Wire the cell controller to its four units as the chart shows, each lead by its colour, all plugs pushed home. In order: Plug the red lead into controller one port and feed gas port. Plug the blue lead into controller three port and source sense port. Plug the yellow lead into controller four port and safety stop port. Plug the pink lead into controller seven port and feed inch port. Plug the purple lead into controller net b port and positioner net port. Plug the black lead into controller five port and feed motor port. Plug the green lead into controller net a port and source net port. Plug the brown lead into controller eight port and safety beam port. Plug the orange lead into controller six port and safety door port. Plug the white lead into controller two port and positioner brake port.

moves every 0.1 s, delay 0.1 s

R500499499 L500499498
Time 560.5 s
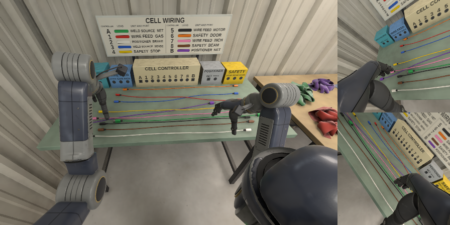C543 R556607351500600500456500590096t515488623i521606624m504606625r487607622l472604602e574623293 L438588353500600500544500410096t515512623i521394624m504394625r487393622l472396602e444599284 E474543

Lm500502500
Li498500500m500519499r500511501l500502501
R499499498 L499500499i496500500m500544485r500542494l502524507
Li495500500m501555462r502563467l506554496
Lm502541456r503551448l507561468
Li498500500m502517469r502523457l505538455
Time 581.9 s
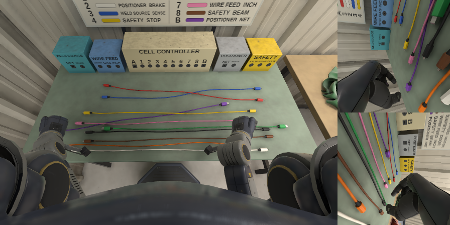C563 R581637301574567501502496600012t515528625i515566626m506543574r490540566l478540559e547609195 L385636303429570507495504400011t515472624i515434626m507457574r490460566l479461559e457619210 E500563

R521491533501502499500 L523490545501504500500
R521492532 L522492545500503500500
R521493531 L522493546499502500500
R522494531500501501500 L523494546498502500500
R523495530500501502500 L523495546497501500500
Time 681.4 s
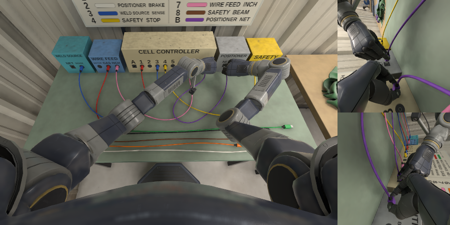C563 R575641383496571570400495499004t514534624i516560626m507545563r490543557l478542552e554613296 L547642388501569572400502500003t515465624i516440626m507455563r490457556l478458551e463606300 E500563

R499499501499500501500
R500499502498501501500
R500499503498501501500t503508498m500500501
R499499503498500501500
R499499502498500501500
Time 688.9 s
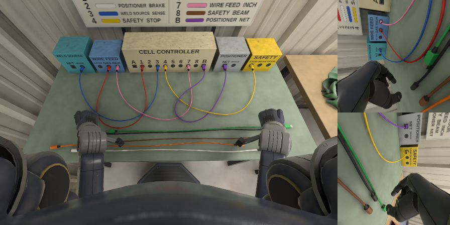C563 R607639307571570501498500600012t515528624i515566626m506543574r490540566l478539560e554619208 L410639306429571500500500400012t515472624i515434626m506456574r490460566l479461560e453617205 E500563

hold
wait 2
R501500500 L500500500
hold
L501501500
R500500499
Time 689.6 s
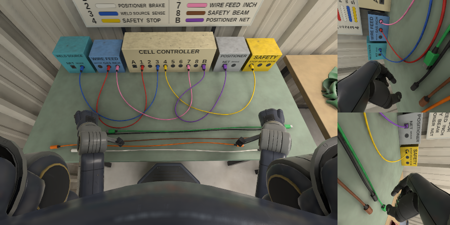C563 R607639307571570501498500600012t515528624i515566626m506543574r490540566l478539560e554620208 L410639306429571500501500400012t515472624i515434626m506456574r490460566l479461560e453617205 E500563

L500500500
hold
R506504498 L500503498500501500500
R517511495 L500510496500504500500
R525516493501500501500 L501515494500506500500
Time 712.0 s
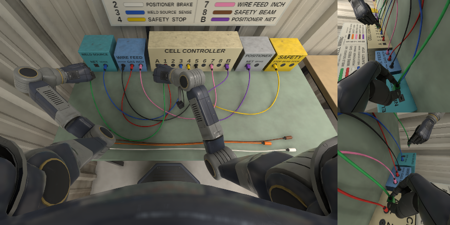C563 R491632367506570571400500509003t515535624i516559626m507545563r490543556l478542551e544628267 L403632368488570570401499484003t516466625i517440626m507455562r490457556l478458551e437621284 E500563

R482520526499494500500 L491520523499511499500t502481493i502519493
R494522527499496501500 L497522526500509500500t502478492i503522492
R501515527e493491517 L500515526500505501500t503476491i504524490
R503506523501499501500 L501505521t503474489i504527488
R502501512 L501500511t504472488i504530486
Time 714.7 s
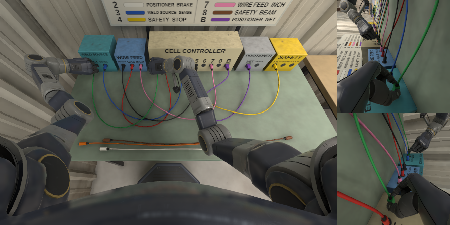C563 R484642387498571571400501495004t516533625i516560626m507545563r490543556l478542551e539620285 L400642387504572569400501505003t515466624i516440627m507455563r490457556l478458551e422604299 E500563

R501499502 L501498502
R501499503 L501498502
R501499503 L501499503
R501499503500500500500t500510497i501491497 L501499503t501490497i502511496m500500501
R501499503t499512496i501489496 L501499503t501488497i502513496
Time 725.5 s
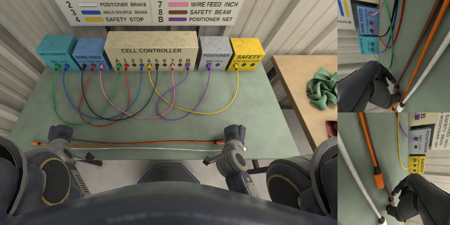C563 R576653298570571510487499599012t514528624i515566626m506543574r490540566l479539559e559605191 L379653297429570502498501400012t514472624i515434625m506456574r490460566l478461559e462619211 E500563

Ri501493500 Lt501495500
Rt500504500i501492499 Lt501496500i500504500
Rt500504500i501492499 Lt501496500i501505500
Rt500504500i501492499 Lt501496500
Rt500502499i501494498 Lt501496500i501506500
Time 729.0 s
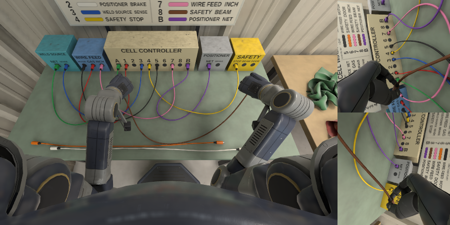C563 R586620341554566552425512565003t515534624i516558626m506545563r490543556l478542551e548631251 L449621341443565550430492429002t515465624i516439626m507456565r490458558l478459553e445631239 E500563

R513501521499487498500t501506498i501494498m500500501r500500501 L548501521499516501500
R513503521499487498500l501499501 L548503521498517501500
R513505520499487499500m500499502r500500502 L547505520498517501500t501491497i501510497m500500499r499500499
R513508519498488499500l501499501 L547507520498516501500t502489497i502512497m500500498l501500499
R513510519498489499500 L547509520498516501500t502488496i502513496r500499498
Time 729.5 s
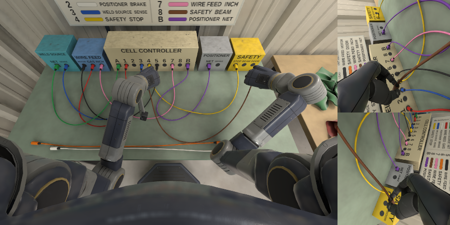C563 R593622354542566562411515543004t515533624i516559626m507545565r490543557l478541552e550627272 L476623353458565563412487455002t515464624i515439626m507456565r490458558l478459553e447631256 E500563

R512510519499489499500 L546510519498516501500t502487496i503514495
R512511519499489499500 L545511519498516501500t502485495i503515494m500499499l500499499
R512512519498489499500 L544512520498516501500i502515495
R512513519498489499500 L541513521498515501500
R511515521499488499500t501508498i501492498 L538516522498514500500t502486495
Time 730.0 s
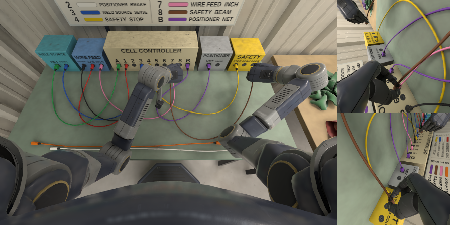C563 R599629365528568568404518522003t515533624i516559626m507544565r490543558l479541552e557621284 L502629365476568570403483483002t515464624i516440626m507455563r490457556l478458551e451627272 E500563

R509518523499488499500t501507498i501493498 L533518524498512500500
R505521525499489499500t501508498i501491498 L519522526499508500500
R501523526499490500500t501509498i502490497m500500499r500500499l500501499 L506524527499505499500
R499515526499494500500t501511497i502489496e511481518 L499517527
R499506523500498500500t501512496i502487495m500501498r500500498 L497507524
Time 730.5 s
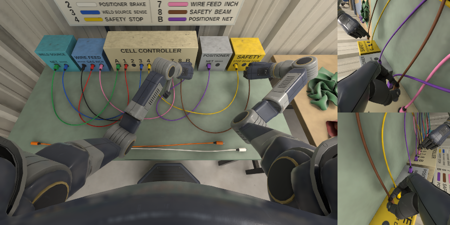C563 R602641379514569571402518502003t516533624i516558626m507544564r490543557l478541552e567613294 L515641379487570570402481500002t515464624i515440626m507455563r490457556l478458551e455621284 E500563

R498501513500499500500t501514495i502487495 L497502514
R499499503 Lt501488496i502513495
Rt501511496i502489496 Lt500492498i501509497
R499498498t500507498i501493498 Lt500494499i501508498m500501501
Rt500505499i500494498m500499501r500500501 Lt500493498r500501501l500501501
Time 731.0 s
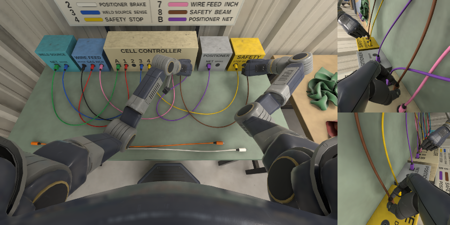C563 R602642385513570571402518500003t516534624i516558626m507545563r490543556l478542551e569608298 L515642385487570570402482500002t515465624i515440626m507455563r490457556l478458551e456618288 E500563

Rm500499502l500500501 Li501508498m499501502
R498499499i501494498l500499501
R497498499t501507498r500500501 L498499499
hold
hold
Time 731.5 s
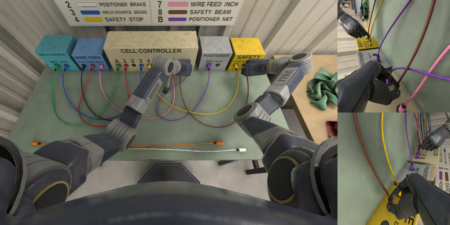C563 R602642385513570571402518500004t515533624i516559626m507544565r490542558l478541552e569608298 L514642385487570571402482500002t515465624i515439626m506456565r490458557l478459552e456618288 E500563

hold
hold
R500499502498499500500t500508498i501492498m500500501l501500501 L499498502499500499500t501491497i502510497m500500501r499500501l501500501
R500499505497498500500t501512496i502487496l501500500 L499497505497500499500t501487495i502514495m500499500r499500500l501500500
R500498505497499499500m500500499r499500499l500501499 L499498505497500500500t501486495m500499499r500499499
R500498503497499499500t501513496i502486495 L499499504498500500500i502514495m500499498
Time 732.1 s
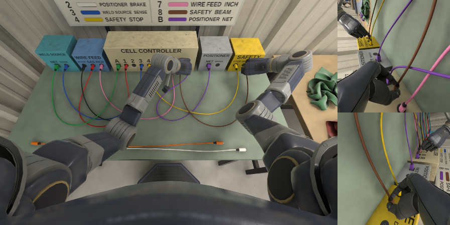C563 R602642386512571569402518498003t515534624i516559626m507544565r490542558l479541553e570606300 L514642386488571569401483500002t515465624i516440626m506456565r490458558l478459553e456617290 E500563

R500498502498499500500m500501498r500501498 L499499503498500500500l500499499
R499498503 L499498502
R499499503 L499499502
R499499503 L498500503
R499499504t501514496i503486495m500500499 L498499504
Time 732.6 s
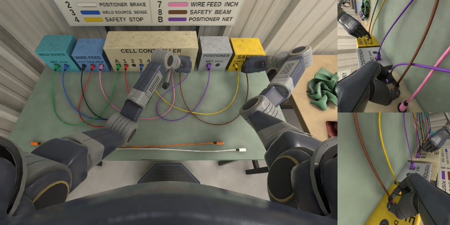C563 R602642388512574567402518497003t516534624i516558626m507545563r490543556l478542551e572603302 L514642388488573567402483501002t515464624i515440626m506455563r490457557l478458551e457615293 E500563

R499498505t501517494i503483493 L498499504
R499498505t501519493i504480492l500500499 L498499505501500500500t502483494i503517494m500500499r499500499
R499499506t501522491i503478490 L498499506t502480493i504519493
R499499507t501524490i503475489 L498499506t502478491i504522491
R498500506t501527489i500472487 L497499507t501475490i504525489
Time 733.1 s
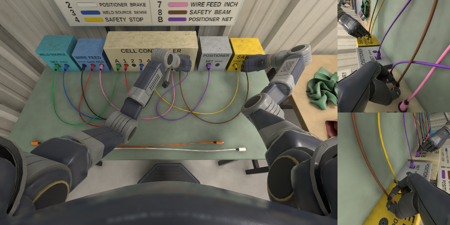C563 R602642390512574567402519497002t518535624i521558626m507545563r490543556l478542551e573601303 L514642391488573567402482501002t516464624i517440626m506455563r490457556l478458551e457614295 E500563

R498499507t500526489i500472486 L497500507t501473488i503527487
R499498509 L497500508t501472488i505529487
L497499508
hold
hold
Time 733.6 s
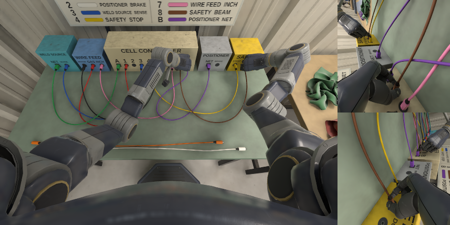C563 R602642392511574566402518496002t517535624i517558626m507545562r490543556l478542551e574600305 L514642392488573567402482501001t517463624i515440626m506455562r489457556l478458551e458613296 E500563

hold
R498499503t500513496i502485495 L498500502500500500500t500486495i503516495
R498499500500500500500t500501500i500499500 L499500500t500501500i500501500
R498499500t500499500i500502500 Lt500502500i500499500
R498497499t500498500i499503500 L499498499t500503500i499498500
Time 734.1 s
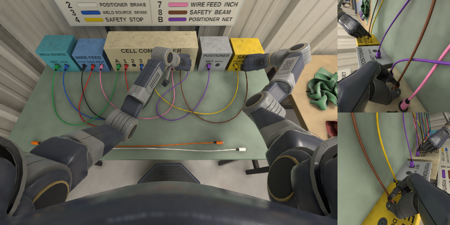C563 R602642391511574566402518496004t518533624i517559626m507545562r490543556l478542551e574600304 L514642392488573567402483502003t517464624i516439626m506455562r489457556l478458551e458613296 E500563

R497487491t499497499i499503499 L499488490t500503500i499497500
R498476480500502500500t499495500i499506500m500499503r500499502l500499501 L498476479500499500500t499506500i499495499m500500502r500501502l500501501
R497472471500508500500t498496500i499505500m500498504r500500504l501498505 L495472470500495500500i500496499m500503504r500500504l501502505e501511486
R495474467500513501500i499503500m500499507r500499504l501499504 L489475466500490499500t499504500i500498499m500500505r500501504l500501503
R491483468500515501500r500497504l501498504 L475484468500487499500t499502500m500502505r500502506l501502504
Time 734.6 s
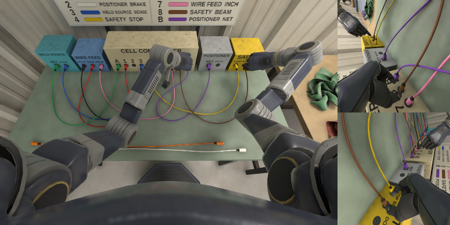C563 R601632381516574565402518504012t517528624i516566626m507544566r490543559l478540553e569606300 L513632382485573566402483497011t516471624i515433626m506457565r489458559l478460554e457616291 E500563

R486492473500514501500t499500500m500500503r500497504l501499504 L461492472500485498500i500501500m500500507l501502503
R483498477500513501500m499500502r500499504l500499504 L454498475500484498500m500500505r500501505l501501503
R483499478500513501500m499500502r500501503e477517480 L452500476501484498500m500499504r500500502
R484499478501513501500m500500502r500500502 L451500477501484498500r500500502l500500502
R484499479501512501500m500500502r500500502l501500501 L452500477501484498500m500500502
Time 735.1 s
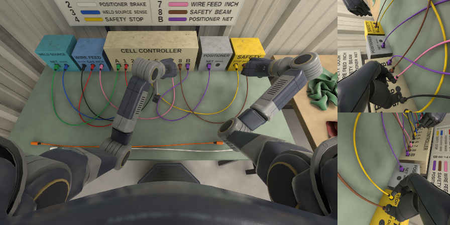C563 R595629367532574559406516530012t515528624i515566626m506543571r490541564l478539559e557618289 L491629367470573561406487469012t516472624i515433625m506457573r490460565l479461558e451626275 E500563

R484500480501511502500m500500502 L452501477501485498500
R484501480501511502500m500500502 L451501478501485498500
R484501481500511501500m500500502 L451501479501485499500
R484501481500511500500 L451501479502485499500
R484501481501511501500 L451501479502485499500
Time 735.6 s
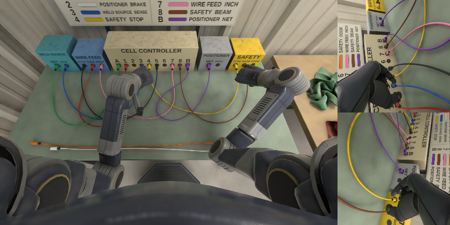C563 R586629357542574552415513550012t515528624i515566626m506543574r490540566l479539560e548626274 L464629355457573553418492443012t516472624i515434625m506457574r490460566l478461559e447631257 E500563

R484501480501511501500 L452502478502485499500
R484501480501510501500 L453501479502485499500
R484501480501510501500 L452501479502485499500
R484502480501511500500 L452502478502486499500
R484502480501512500500 L453502478502486499500
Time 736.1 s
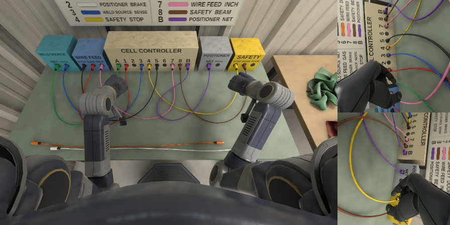C563 R578630346551574544427511567012t515528624i515566626m506543574r490540566l479539560e547631254 L436630344446573542437497422012t516472624i515434625m506457574r490460566l478461559e446631240 E500563

R484501479502512501500 L453502477502486499500
R485502478502511501500 L453502477502486500500
R485502477502511501500 L454502476502486500500
R485502476502512500500 L454503476501486500500
R485503475501513500500 L454503475501487501500
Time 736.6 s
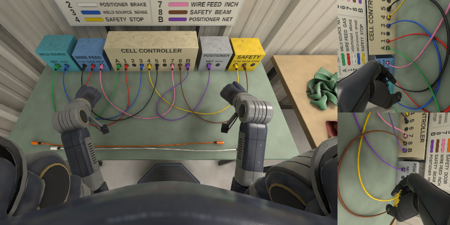C563 R569631334559573534443508582012t515528624i515566626m506543574r490540566l479539560e554630233 L410632331437573529460501408012t516472624i515434625m506457574r490460566l478461559e450629230 E500563

R485504474501513501500 L455503474501488501500
R485505473501513500500 L456504473501488500500
R485505471502513500500 L456504471501488500500
R486505469502514500500e520491486 L457505470500489501500
R486505467502515500500 L459506468499489501500
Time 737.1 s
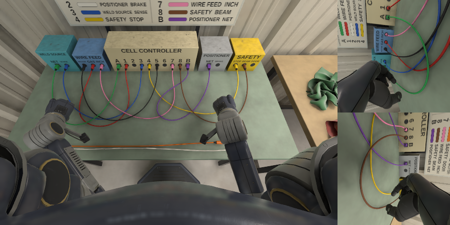C563 R561634319565573521465505594012t515528624i515566626m506543574r490540566l479539560e564625220 L385634316432572515482503402012t516472624i515434625m506457574r490460566l478461559e455628228 E500563

R486506466502515499500 L460506468499490501500
R487507465502515499500 L460506468499491501500
R488507466502515499500 L461507468499491501500
R489506468501514499500 L464506470499491501500
R490505473501512499500 L470504475499492501500
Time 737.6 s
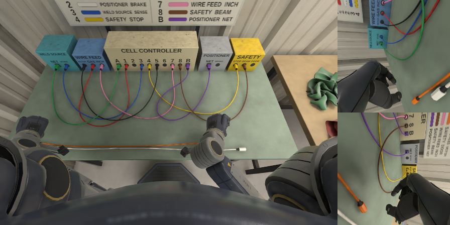C563 R554637299570571505492501600012t515528624i515566626m506543574r490540566l479539560e572621217 L362638298430571501500501400012t516472624i515434625m506457574r490460566l478461559e456629235 E500563

R492504480501509499500 L477503481499494500500
R496503489500505499500 L488502489
R500501497499502500500
hold
hold
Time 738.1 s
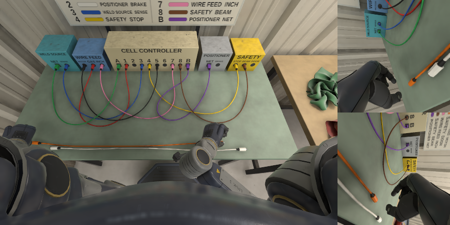C563 R551638292571571499503499600012t515528624i515566626m506543574r490540566l479539560e572622219 L354639291430571495507500400012t516472624i515434625m506457574r490460566l478461559e454630241 E500563

R500500499
hold
hold
L501499500
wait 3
R501510499 L501510500500505501500
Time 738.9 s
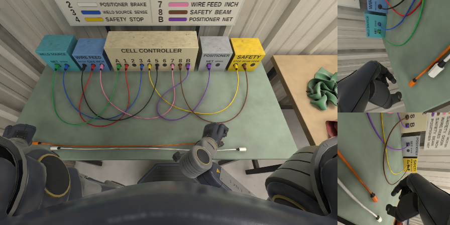C563 R551638292571571498503500600012t515528624i515566626m506543574r490540566l479539560e572622219 L354639291430571495507500400012t516472624i515434625m506457574r490460566l478461559e454630241 E500563

R502521498 L502519501500509501500
R503525497 L502524500500509500500
R502525498 L502524500500507500500
R501522499 L501521500500504500500
R500517500 L501517500
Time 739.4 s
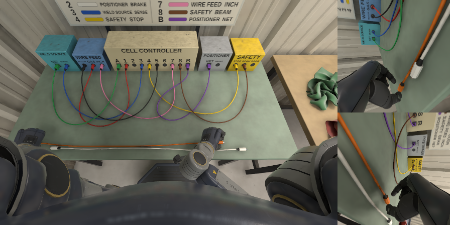C563 R552650292571571498503500600012t515528624i515566626m506543574r490540566l479539560e574620216 L355650292429571504494500400012t516472624i515434625m506457574r490460566l478461559e456630238 E500563

R500509500500500500500 L501509500
hold
hold
Rt501503501i501495500 Lt501496500i501504500
L500502499i501505500
Rt501504500i501494500 Lt501495500
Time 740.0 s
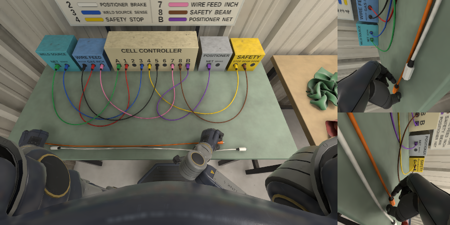C563 R552653292571570498503499600011t514528624i515566626m506543574r490540566l479539560e574620216 L355653293429570505493500400011t514472624i515434625m506457574r490460566l478461559e456630237 E500563

Rt501506500i501493500 Lt501496500i501507500
Rt501506499i501492499 Lt501496500
Rt500505500i501491499 Lt500496500i501508499
Rt500505500i501490499 Lt500496500i501510499
Rt500502499i501493498 Lt501500500i501507499
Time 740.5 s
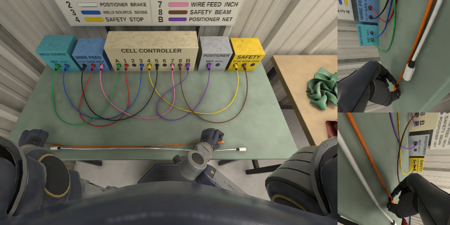C563 R552653292571571499503499600003t515534624i515562627m506543574r490540566l479539560e574620215 L355653293429570506493500400004t515466624i515438627m506457574r490460566l478461559e456630237 E500563

Rt501508497i502488496m500500498r500500498l500501499 Lt501495498i502509497m500500499r500500499
Rt502513495i503483493m500500497r500500497l500500497 Lt501489496i502513495m500500497r500500497l501499498
Ri503483494m500500497 Lt501485495i503516494
Rt502513496i503482494m500500497r500500497l501500497 Lm500500497r500500497l501499497
Rm500500497r500500497 Lt501487496i503516494m500500497r500500497
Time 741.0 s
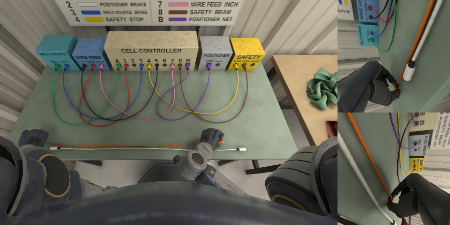C563 R552653292571570499503499600001t515536624i515560626m506544572r490540563l479539557e574620215 L355653293429570506493501400001t515465624i515440626m506457572r490460564l479461558e456630237 E500563

Rm500500497l501501498 Lm500500497l501500498
Rm500500497r500500497l500500498 Lm500500497r500500497l500500498
R500500498 L501500498
R498488498m500500497r499500497l500500498 L502488499m500500497r500499497l500500498
R496473501 L504473501500500500500
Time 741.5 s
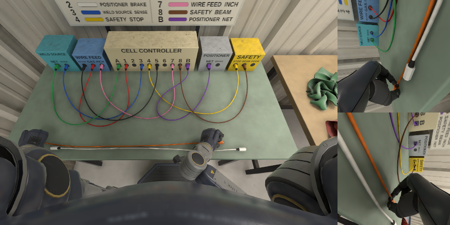C563 R552652292571570498503499600001t515536624i515560626m506544568r491540559l479539554e574620215 L355653293429570505493500400001t515465624i516440626m507456568r490460560l479460555e456630237 E500563

R494464510499497500500t501509497i502488496m500500497r500501498l500501498 L506464509501500501500t501491498i501511497m500500497r500499497l500499498
R494463518497493500500t500506498i501491497m500501498 L508462517502501501500t501495498i501507498r500499498
R498467526495489500500r500502500l500501500 L516467525502503501500t501494498m500499499r500498499l500499499
R504473531494486499500t501509498 L526473530502506502500t501493498i501507498
R511479532495485499500t501511497i501491497l500501500 L536479528501510502500r500500501l501500501
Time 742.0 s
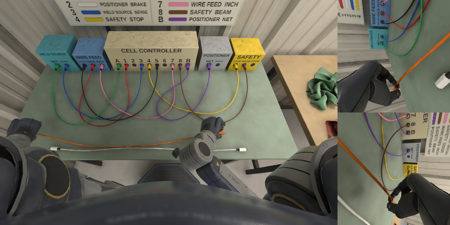C563 R549635299571571502493504600003t515534625i516559626m507545564r490541557l479540552e568625223 L360635300428569508491502400003t515466624i516441626m507456564r490458557l478459552e454630241 E500563

R517484530496485499500t502512497i502489497r499501499 L543484524501513502500
R520487528497485499500t501513496i502487496m500500499l500501499 L545488522500515502500t501492498i501508498m500500501
R521489527498485498500t501514495i502486495 L546490521500515502500i501507498
R521490526499486498500t502515495i503484494 L546491521500515502500t501493498
R521491526499486498500r500500499 L546492521500515502500
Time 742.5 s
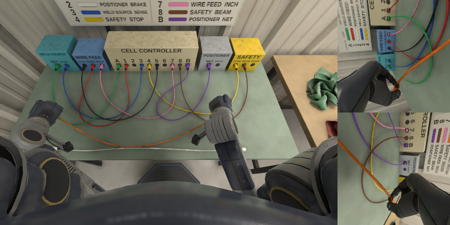C563 R558626317570569516466513593002t515535624i516559626m507545563r489543557l478542551e560628228 L383627314430566526467502406003t515466624i516440626m507455565r490458558l479459553e455629231 E500563

R522491526498486498500 L546492520500516502500
R522491525498486498500i502485495 L546492520501516502500
R522492525499486498500 L547493520501515502500t501492498i501508498
R523493525499486498500 L547494520500515502500t501493498i501507498
R523495524499486498500 L546495521500516502500
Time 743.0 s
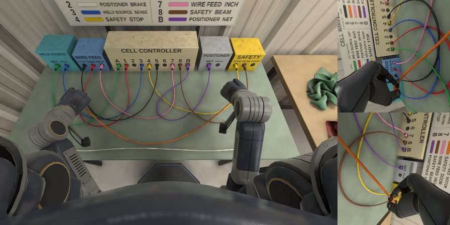C563 R570621332566568532443517580002t515535624i516559626m507545563r490543556l478542551e551631240 L409622327437563546441500419003t515466624i516440626m507455565r490458558l479459553e452627225 E500563

R523496523499486498500 L546496522500516502500
R523497522499486498500 L546498521499515501500
R524499521499486498500 L546499521498515501500
R525501521499487498500 L546501521498515501500
R525503520499487498500 L545503522498515501500
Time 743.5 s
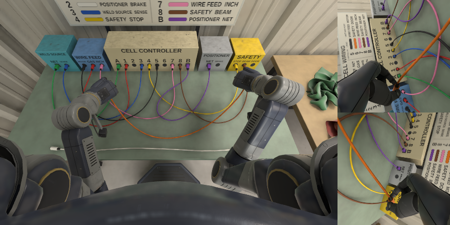C563 R583620346558567547425521562002t515535624i516559626m507545563r490543556l478542551e549630260 L435621340451562561420496440003t515466624i516440626m507455565r490458558l479459553e447630233 E500563

R525505519499487498500t502510497i501489496 L545504523498514501500
R525507518499487498500t501507498i500492498 L545506522497514501500t501491497i501509497
R526509517499487498500m500500501r500500501l501499501 L544508522497514502500t501492498i501508498
R526510516499488498500i501492498m500500502e513489526 L543509523497514502500t501491497i501509497m500500499r500499499l500500499
R525511515499488499500r500500502 L543509523497514502500t501490497i502511497l500499499
